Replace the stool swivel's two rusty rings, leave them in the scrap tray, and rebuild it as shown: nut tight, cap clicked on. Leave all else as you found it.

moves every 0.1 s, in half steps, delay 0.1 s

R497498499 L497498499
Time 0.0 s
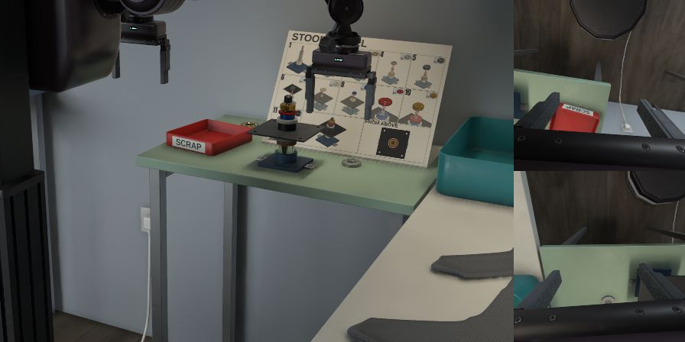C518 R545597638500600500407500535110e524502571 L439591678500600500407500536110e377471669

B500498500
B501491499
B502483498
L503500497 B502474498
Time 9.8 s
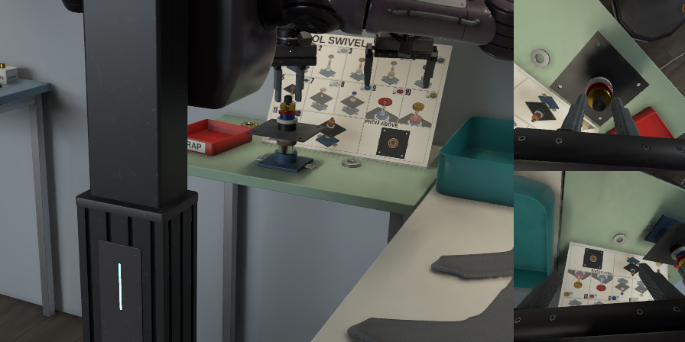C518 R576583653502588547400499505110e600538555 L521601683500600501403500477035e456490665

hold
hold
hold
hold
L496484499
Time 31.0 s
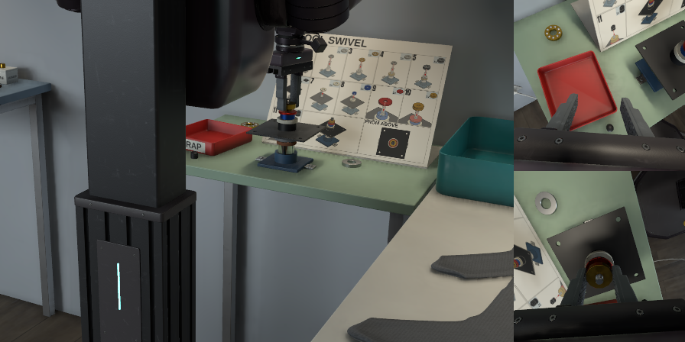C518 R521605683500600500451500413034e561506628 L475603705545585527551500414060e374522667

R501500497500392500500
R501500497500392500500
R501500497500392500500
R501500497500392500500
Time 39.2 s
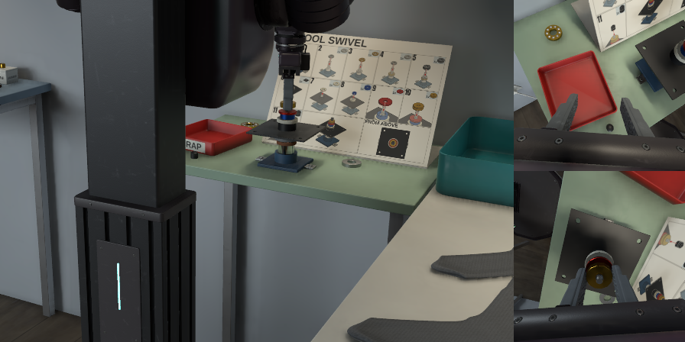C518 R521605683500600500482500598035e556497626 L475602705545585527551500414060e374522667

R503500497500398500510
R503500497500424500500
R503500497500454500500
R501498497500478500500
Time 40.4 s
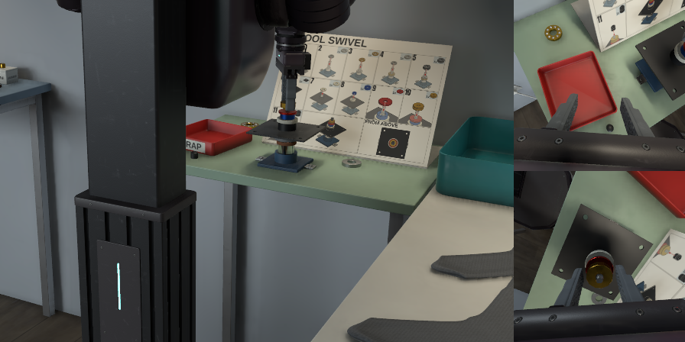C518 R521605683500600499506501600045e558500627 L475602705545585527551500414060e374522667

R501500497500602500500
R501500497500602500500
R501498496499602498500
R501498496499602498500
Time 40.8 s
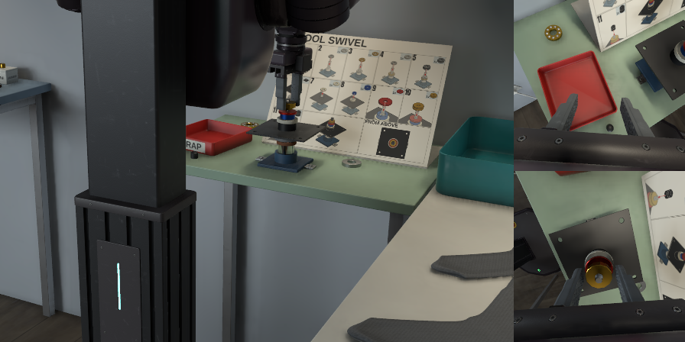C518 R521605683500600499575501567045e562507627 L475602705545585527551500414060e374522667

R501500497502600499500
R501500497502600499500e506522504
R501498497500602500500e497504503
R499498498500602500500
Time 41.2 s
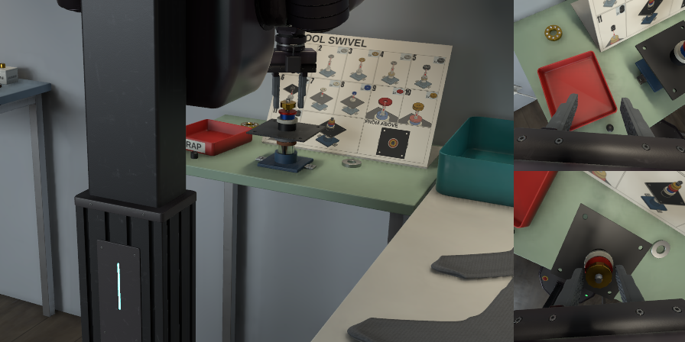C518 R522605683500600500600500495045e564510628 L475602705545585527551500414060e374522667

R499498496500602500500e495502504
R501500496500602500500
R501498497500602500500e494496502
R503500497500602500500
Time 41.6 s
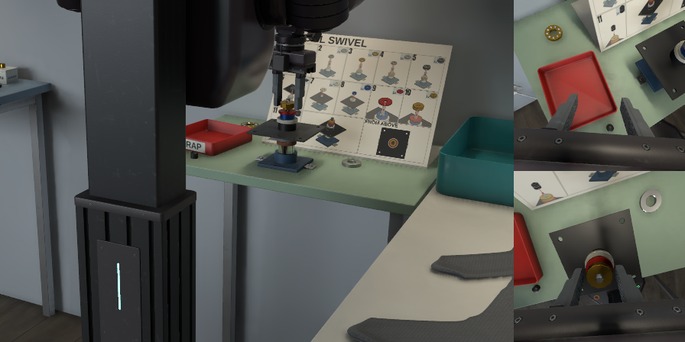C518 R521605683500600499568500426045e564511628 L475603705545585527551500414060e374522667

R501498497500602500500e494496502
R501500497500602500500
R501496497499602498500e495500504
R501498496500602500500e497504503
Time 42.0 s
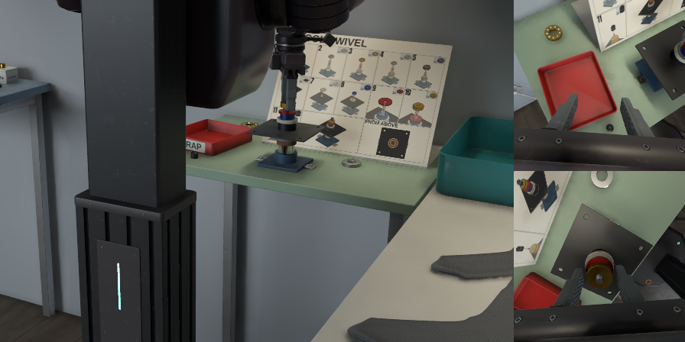C518 R521605683500600499496499400045e564511628 L475602705545585527551500414060e374522667

R501498497502602499500e496498501
R501500496500604500500
R501498497500602500500e495500504
R501500497500602500500e495500504
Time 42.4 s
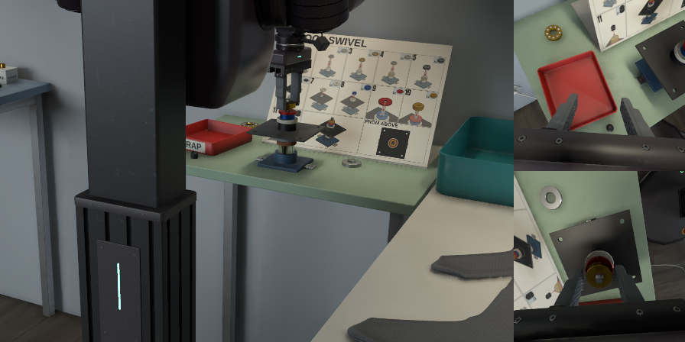C518 R521605683500600500427500432045e564511628 L475602705545585527551500414060e374522667

R499498498500598500479e494496502
R501500496500572500500
R501498497500542500500
R501498497500520500500
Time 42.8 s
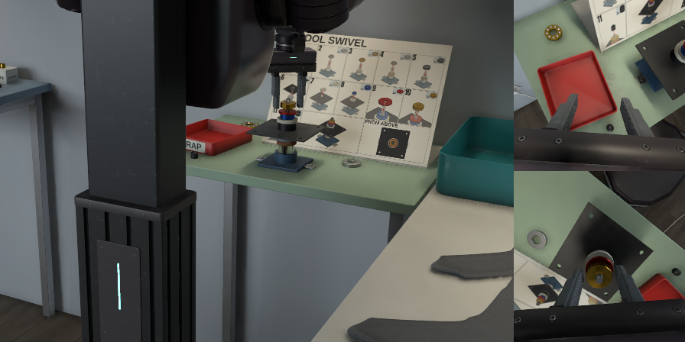C518 R521605683500600500402500480045e564511628 L475602705545585527551500414060e374522667

hold
hold
hold
hold
R501498497500486500500
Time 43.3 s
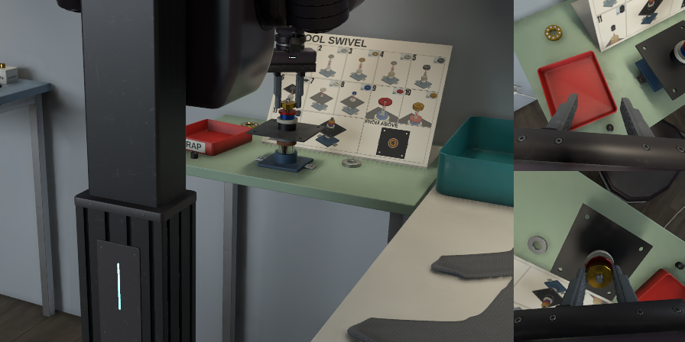C518 R521605683500600500402500483035e564511628 L475602705545585527551500414060e374522667

R501498497500466500500e492486501
R501498497500434500500
R501498497500406500500
R501500497501394502500e485474499
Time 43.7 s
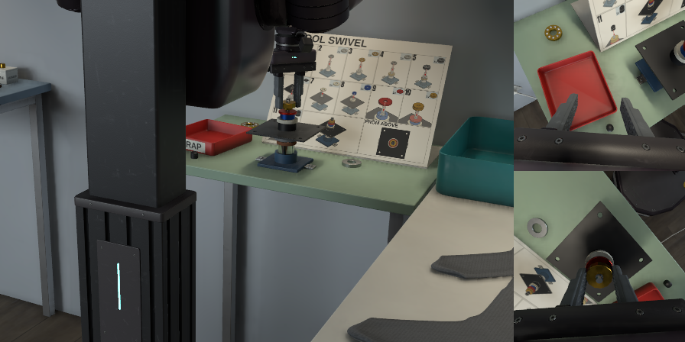C518 R521605683500600500420500440035e563508628 L475602705545585527551500414060e374522667

R501500497501392502500
R501500497500392500500
R501500497500392500500
R501500497500392500500e477472499
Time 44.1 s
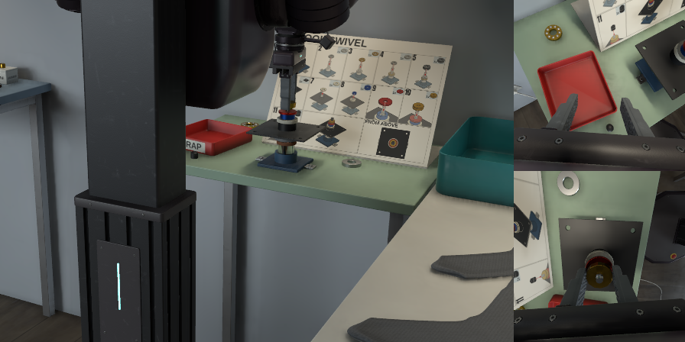C518 R521605684500600500490500400035e559502627 L475602705545585527551500414060e374522667

R501500497500392500500
R503500497500392500500
R503500497500392500500e490494501
R503500497500392500500e499504503
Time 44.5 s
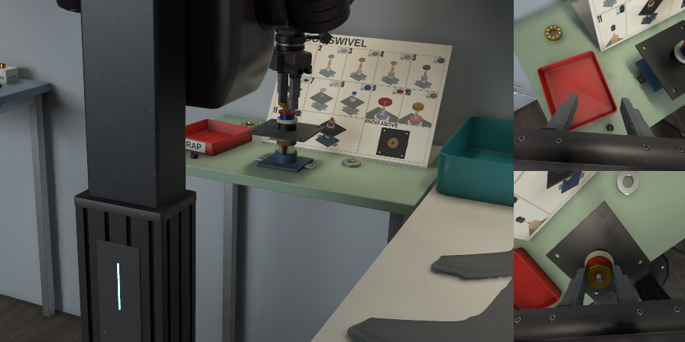C518 R521605683500600500567500425035e556497626 L475603705545585527551500414060e374522667

R501500497500392500500e501508504
R501500497500392500500
R501500497500392500500e495500504
R501500497500392500500e501508504
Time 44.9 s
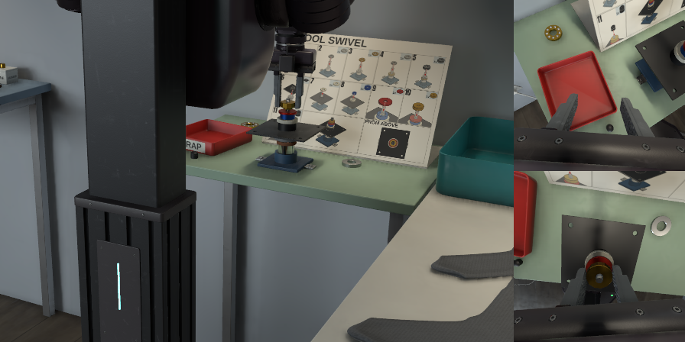C518 R521605683500600500600500498035e555496626 L475602705545585527551500414060e374522667

R501500497500392500500e503510503
R501500497500390500500
R503500497500390500500e495500504
R501500497500392500500e501508504
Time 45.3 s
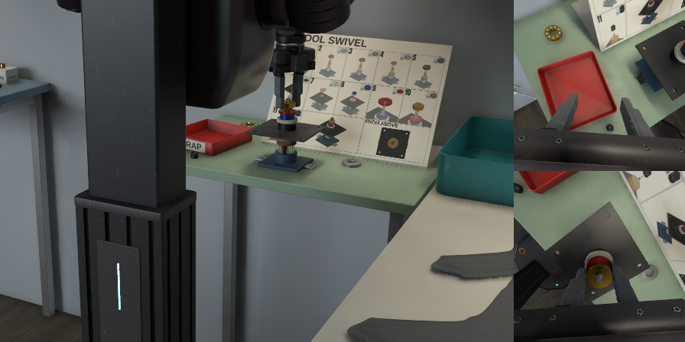C518 R521605684500600500569500573035e555496626 L475602705545585527551500414060e374522667

R503500497500392500500e499508504
R501500497500392500500e497504503
R501500497500398500500e499508504
R501500496500424500500
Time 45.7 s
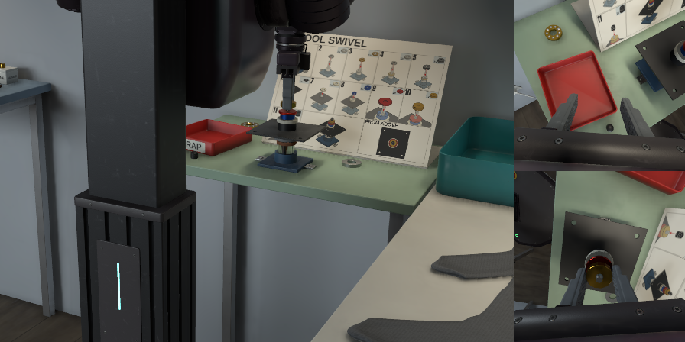C518 R521605684500600500495500600035e556497626 L475602705545585527551500414060e374522667

R501500496500454500500
R501494497500478500500
R501490497
R501490497
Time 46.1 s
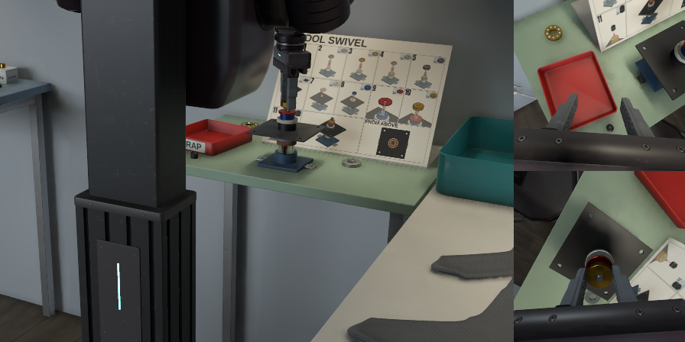C518 R521604684500600500474500597035e555495626 L475602705545585527551500414060e374522667

hold
hold
hold
R501482497 L511496490
R503466497500502500500 L527492480
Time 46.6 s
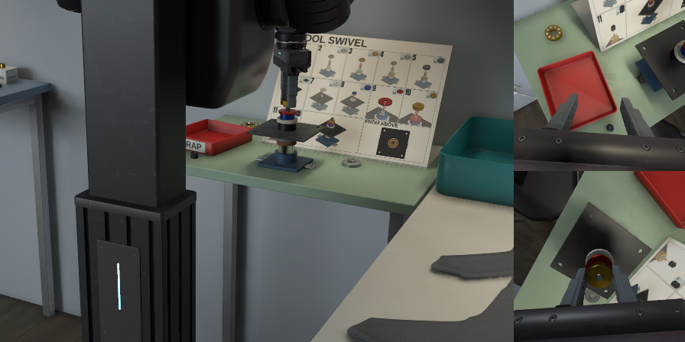C518 R521603683500600500474500597035e555494625 L475602705545585527551500414060e375522668

R515462495500506500500 L550488466
R534468493500512500500 L570484456e562476540
R566490490500524500500e539506483 L581484452e578472545
R590516491500532500500e560534484 L587486450
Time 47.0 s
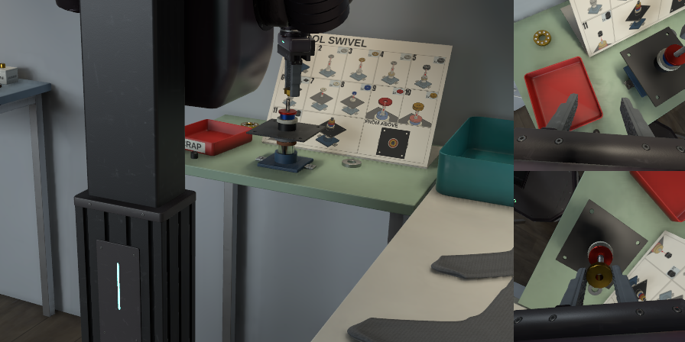C518 R526596683500600500481500598035e560492621 L487600698545585527551500414060e387517676

R597532489500536500500e568552483 L589490451
R597538489500538500500e562554483 L588494456
R593544488500538500500e554554484 L587500458
R591548489500536500500e547556484 L587508463
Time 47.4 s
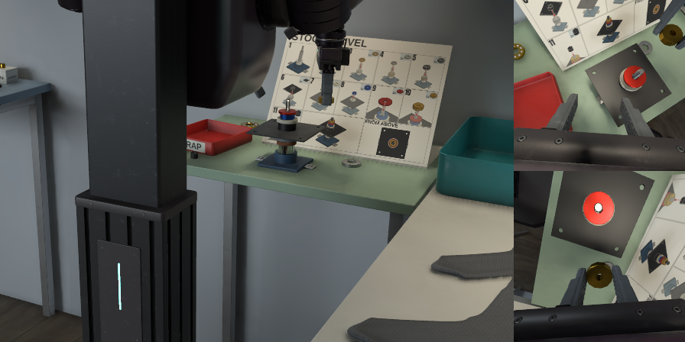C518 R548604681500600499509501600035e575503617 L507598688545585527551500414060e409514683

R589554487499536498500e539554485 L578522476
R583558489502538499500e535562486 L565530491
R577566491502538499500e527562491 L535530499
R569572492499536498500 L511526501500500500472
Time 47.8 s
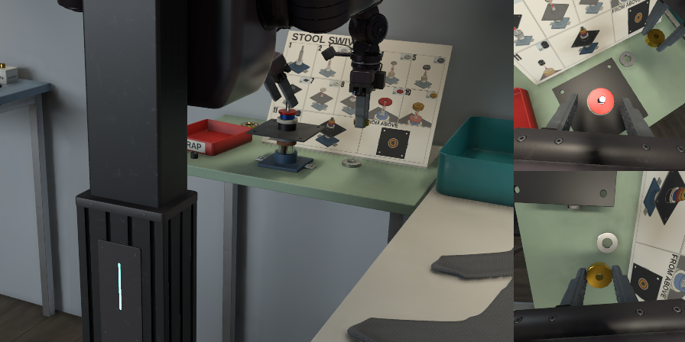C518 R567617679499600500537500593035e583516613 L523604684545585527551500414060e425517685

R549576494499534498500 L497514499
R530576496502530499500 L496504499
R516558497502520499500 L496500499
R505536496502508499519
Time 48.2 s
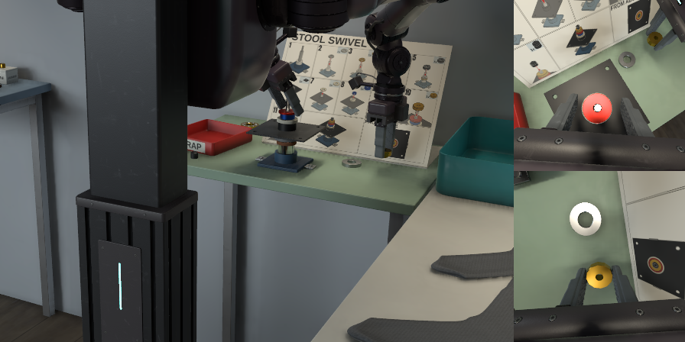C518 R578634678500600499558501581035e584526614 L523607684545585527551500414047e426518685

R497518499
hold
R497498499
hold
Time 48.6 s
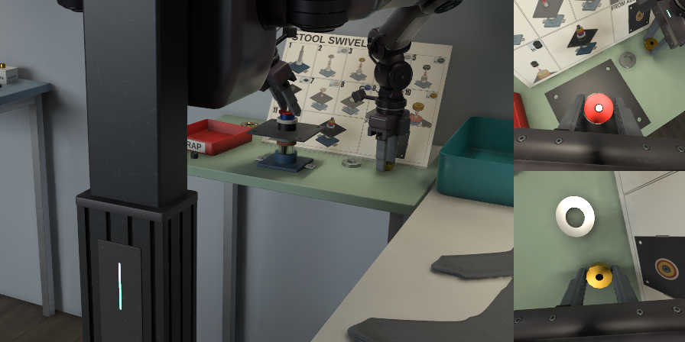C518 R578638678500600500560500580048e584528614 L523607684545585527551500414041e425518685

hold
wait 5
R496496499
hold
hold
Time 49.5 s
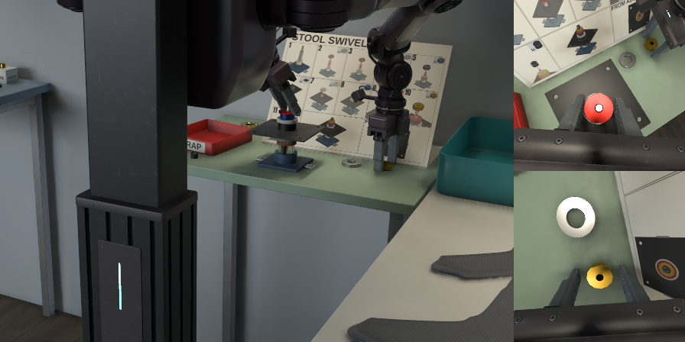C518 R578637678500600500560500580054e584528614 L523607684545585527551500414041e425518685

hold
R497482499 L499484496
R496462499501504502500 L499466496
R482436497504514507500 L499448496
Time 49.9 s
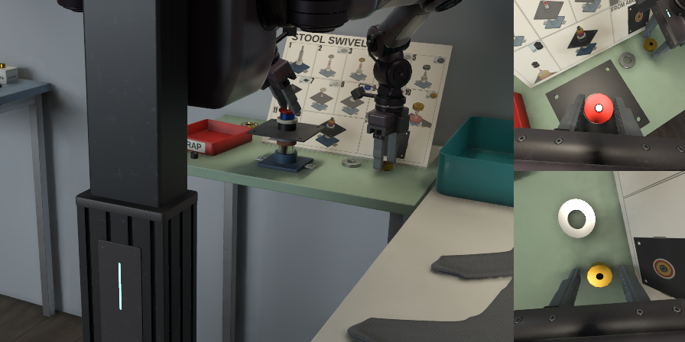C518 R578634678499600500561500579054e584526613 L523604684545585527551500414041e425517685

R465418495510522511500 L498442501
R448410496513528515500 L487454519500498500500
R434416497516530516500 L474474542500496500500
R422426499515530514500 L460498568500496500500
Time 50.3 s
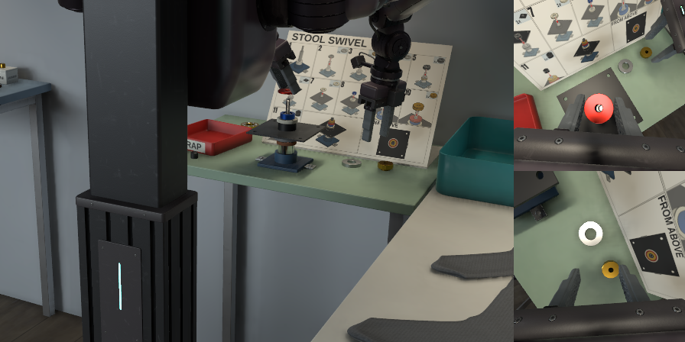C518 R567615678490599512575500566054e591520602 L521594689544585527552500415041e420513684

R414434501515528512500 L450518584500494500500
R408440501516528511500 L448530589501494497500e455518498
R405446500519530513500 L450534589501494497500
R404454503518530511500e499494503 L450536584500494500500
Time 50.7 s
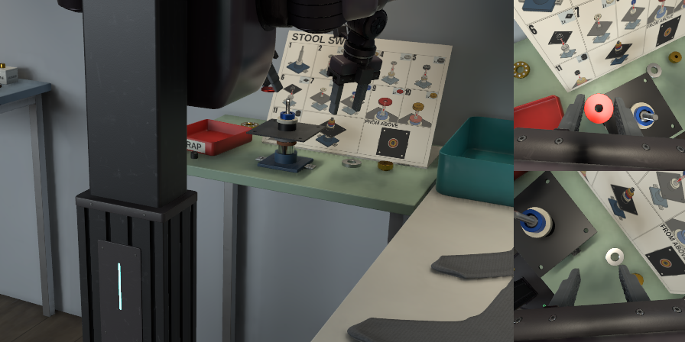C518 R548602678486595527588500547054e594518597 L510600708544585529556500417041e409516683

R401466506518530511500e490494520 L450538584500494500500
R401484512520530508500e480502541 L450540584500494500500
R405504519519528506500e473514553 L450544584500492500500
R430530525519526506500e468524557 L452544584502492499500
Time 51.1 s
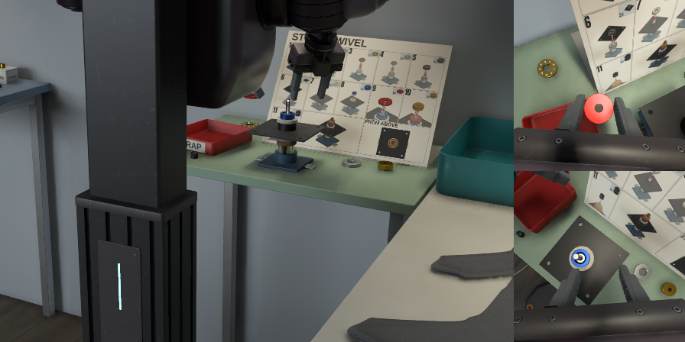C518 R526598681488589544596500527054e589518604 L500610727542585531560500420041e405521683

R459550529516522505500e475532544 L454544583502494499500
R482546516509512503500e485530526 L455544580500494500500
R497534503503504501470e495524510 L456544578500494500500
R503518497 L456548578502494499500
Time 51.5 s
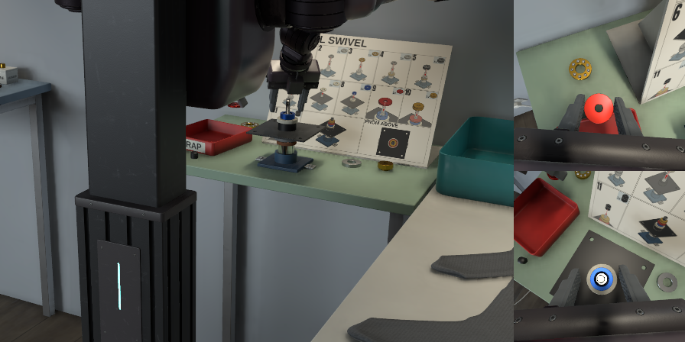C518 R520608686491586551599500516054e586524611 L489620746541585533563499423041e405527684

L456550576502494499500
L458552571502494499500
R501500497 L465550558500494500500
L481542532
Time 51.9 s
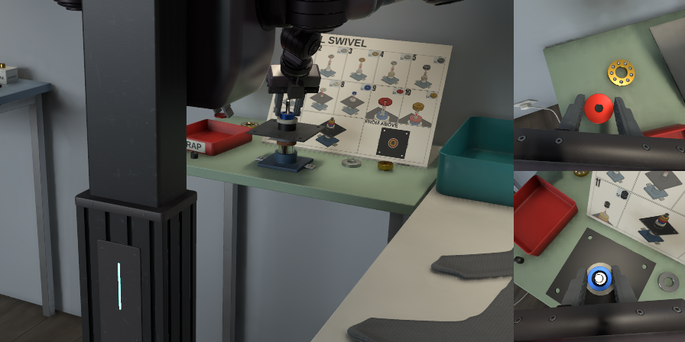C518 R521609686491585551599500516033e586525611 L480632762539585534567499425041e412536685

L495530510503498501519
L499516498
L499506496500500500500
hold
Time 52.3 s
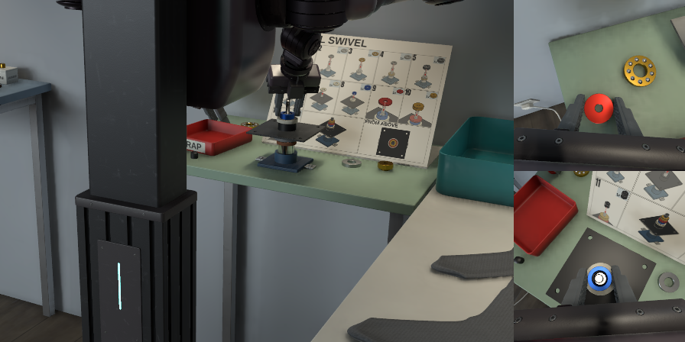C518 R521609686491585551599500516033e586525611 L480637764539585535567500426041e414539685

hold
hold
hold
hold
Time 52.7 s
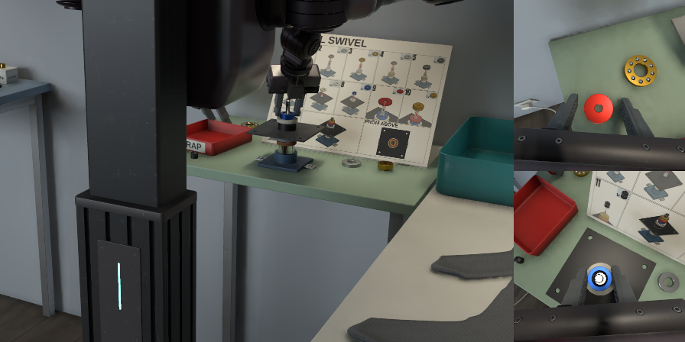C518 R521609686491585551599500516033e586525611 L480637764539585535567500426060e414539685

hold
hold
hold
L499496496
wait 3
R499482498 L501482496
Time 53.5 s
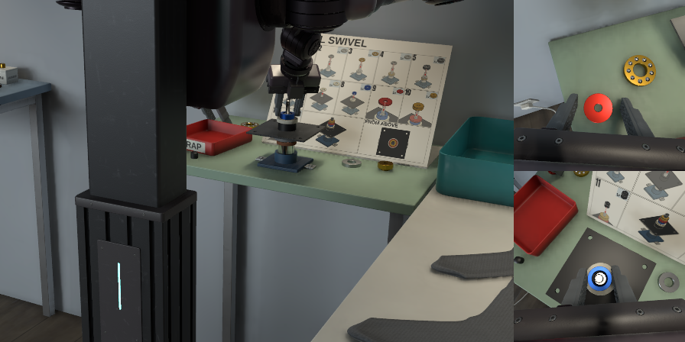C518 R521609686491585551599500516033e586525611 L480637764539585535567500426060e414539685

R499462498 L502464487
R499438498502502499500 L506448460502504499500
R507428496500506500500 L510442429500506500500
R539448496500516500500 L516444410500506500500
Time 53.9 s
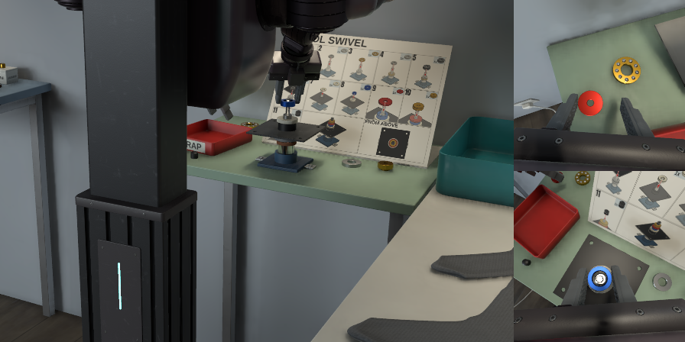C518 R521597685492585551599500514033e586519609 L481627756540585534565500424060e405532684

R574480494500526500500e506496487 L520454403500506500508e463464489
R597512493500532500500e525506462 L524462401501506502500
R607530492502536499500e527514459 L528464400500506500500
R606540490502538499500e522522465 L529470398498506501500
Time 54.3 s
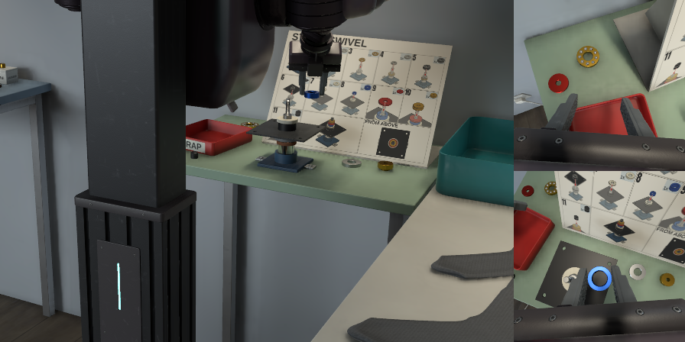C518 R541598684505585552600500491033e592520601 L486618734541585533562501421068e396525681

R604544488500538500500e518522471 L529470398498506501500
R602548489500538500500 L530472399500506500500
R600548490500538500500 L534474400500506500500
R597554489499538498500 L540476400498506501500
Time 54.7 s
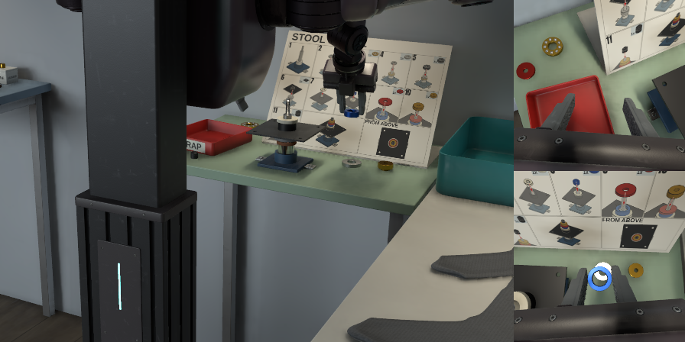C518 R563609682519586548593500463033e595525594 L493612712543585531558500419068e395522680

R595558489499538498500 L545478403498506501500
R592560490502538499500 L551482407500506500500
R587562490502538499500e497524505 L559484411500506500500e567488518
R575568490500536500500 L571488421500506500500e589488519
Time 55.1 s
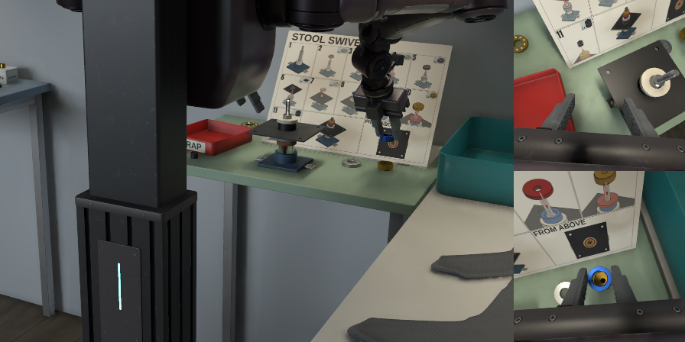C518 R584623680533585540578500437033e596531593 L504608691544585529555500416068e405520683

R560568490500530500500 L581492439500506500500
R532554494499518498500 L578502470500506500500
R509536497501508497519 L570508495
R497518499 L539516504500502500500
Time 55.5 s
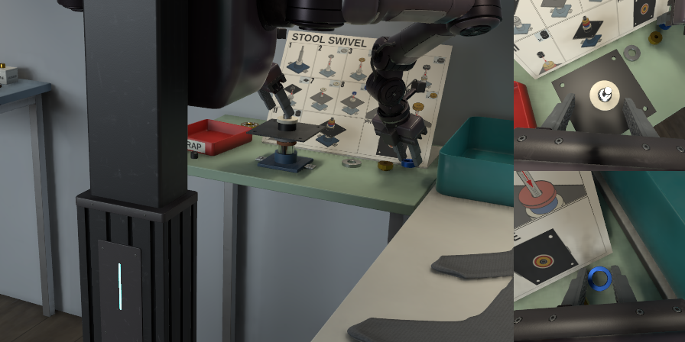C518 R593635679539585535567499426033e594536596 L522608684544585528552501414068e424520685

L511522501500502500470
R495496497500500500500 L497514499
L496506499
hold
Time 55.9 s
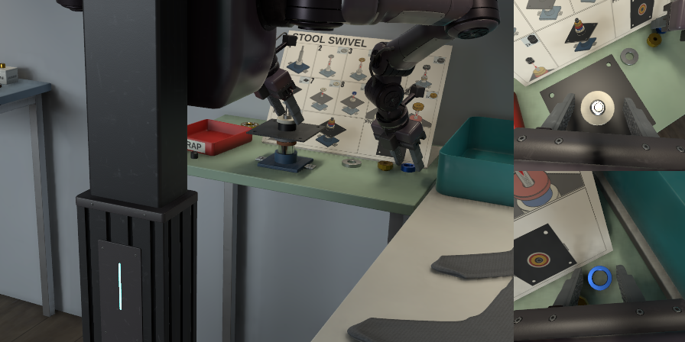C518 R592636679539585535567500426052e594537596 L523611684545585527551501414068e426522685

hold
hold
hold
R497498499
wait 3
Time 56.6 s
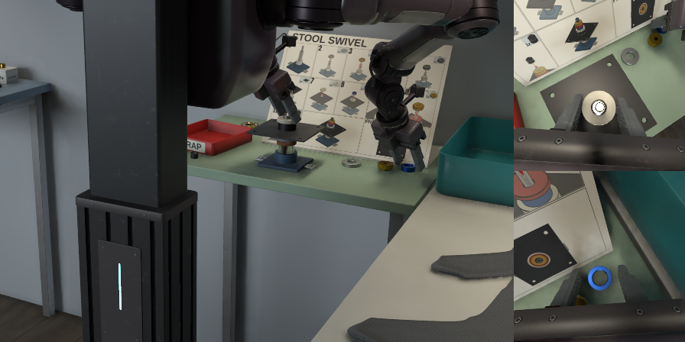C518 R593636679539585535567500426052e594537596 L523612684545585527551501414047e426522685

hold
L496498499
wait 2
L497500499
hold
R497496499 L497496499
R495484497500498500500 L497484499
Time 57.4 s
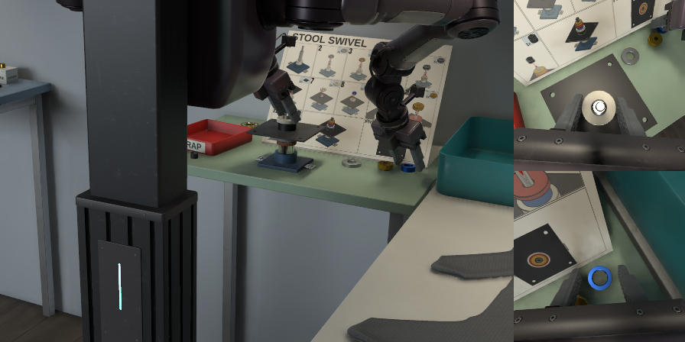C518 R593636679539585535567500426052e594537596 L523612684545585527551501414047e425522685

R490470495500496500500 L497466499
R469456483500486500500 L497442497
R446446470500476500500 L495426497e487458494
R429440465500472500500 L479438501
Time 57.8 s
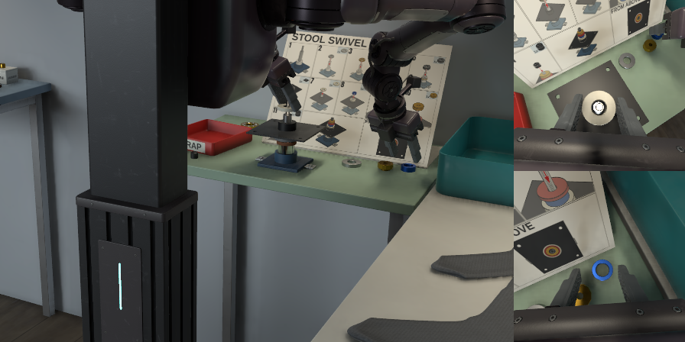C518 R586627676535585539574500433052e597533591 L523600684545585527551500414047e423516684

R417442467500468500510 L460462505
R407450474500466500500e505476490 L433496514
R401454481500468500500 L411520519
R397460488500468500500 L405536519
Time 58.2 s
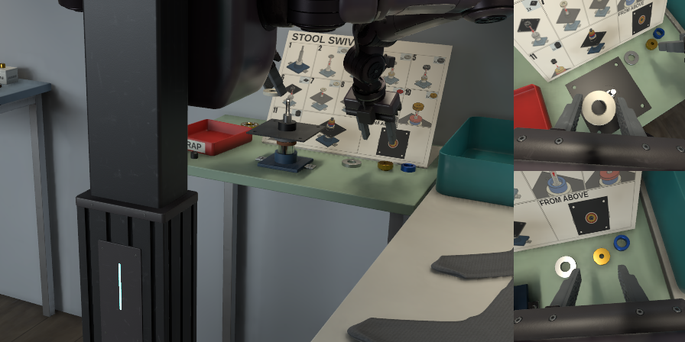C518 R567616670524585546588500453056e598527587 L509598687545585527551501414047e409515683

R396464493500468500500 L406542517
R396470499500468500500 L410544515
R394476504498468501500 L412546515
R394482517498468501500e470490569 L412548515e418526456
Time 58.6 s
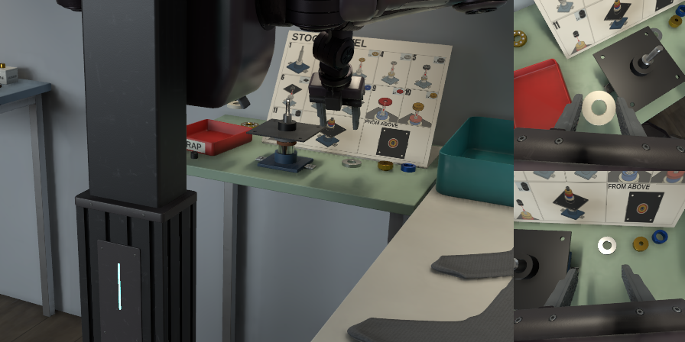C518 R544609670512585551597500477062e595526596 L489608691545585527551501414047e388523677

R396486530500468500500e463488572 L413550517e425524451
R408496548500468500500e461498566 L415552516e430528449
R425506559500468500500e463506554 L416554513e434534448
R455516553501476502500 L420554514e442532448
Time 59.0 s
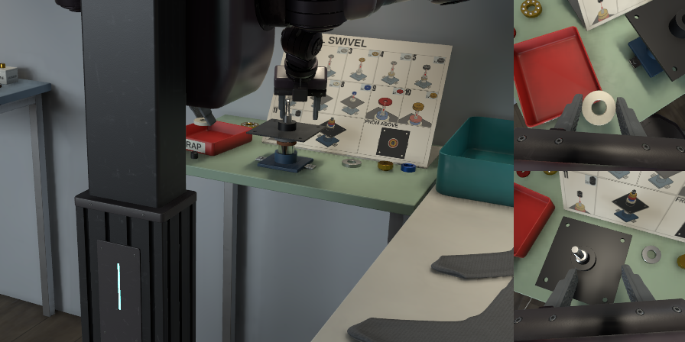C518 R523609680500586552600499501062e586525611 L470620695545585527551501414047e371529665

R481520538501484502500 L422556513
R497524518 L430556511500500500500
R503526503503498501470 L444554508
R504518499 L468544504
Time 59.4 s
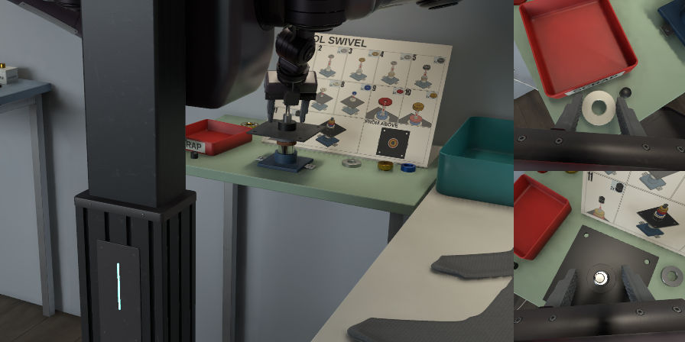C518 R521614685495585552600500509062e584528613 L455632698545585527551500414047e363533656

R504508499500500500500 L489530499500500500519
L501516497
hold
R499498496 L501500497
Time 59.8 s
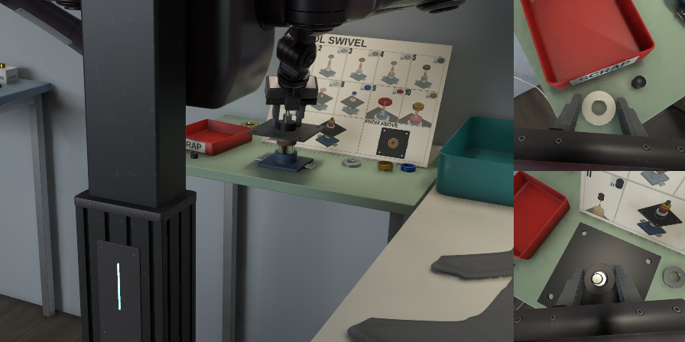C518 R521615686495585552600500509042e584528613 L453637698545585527551500414064e364534657

hold
hold
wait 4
L503498497
hold
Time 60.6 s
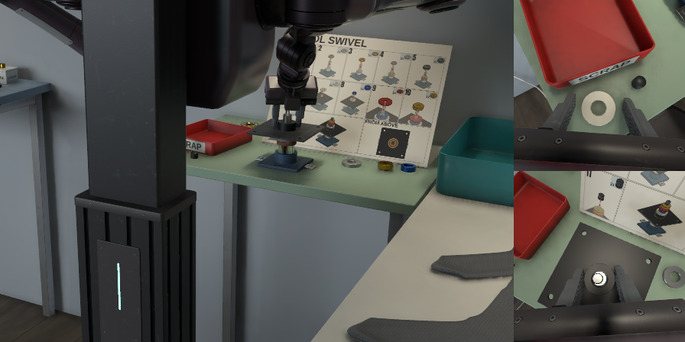C518 R521615686496585552600500509042e584528613 L454637698545585527551500414066e364534657

hold
hold
R499482498 L503482497
R499464498 L511466494
R499430498 L537456485
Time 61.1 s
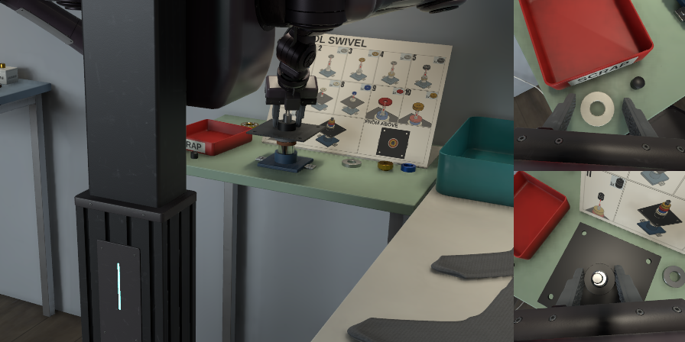C518 R521614686495586551600500509042e585527613 L455635698545585527551500414066e363533657

R499408496 L568454475500500500513
R504400494 L587456471
R515412489 L594460471
R541442471e527472453 L598464471
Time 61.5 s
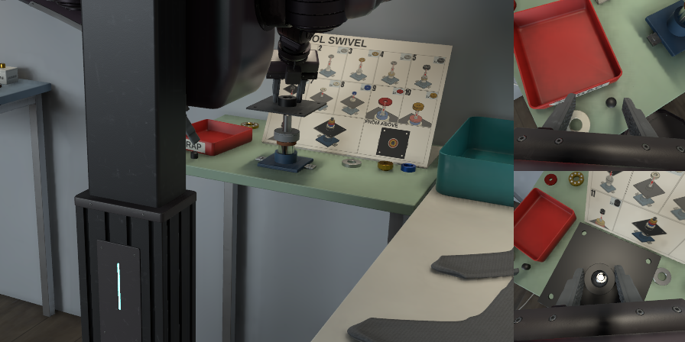C518 R521596685495586551600500509042e586518609 L470626693545585526551500414066e372532666

R566472452e543490427 L601466473
R582496441e552510404 L601468473
R583510439e545518401 L601470473
R579524440 L599474475
